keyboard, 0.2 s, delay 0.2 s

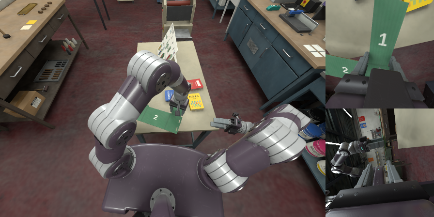R 288 628 282, -98 0 20, 0 100 0, 40. L 88 647 365, 0 100 1, 93 0 -37, 60. Base. Camera 1627, 0 86 51, 100 0 0

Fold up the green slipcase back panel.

L> x10 B 0 0 0.1
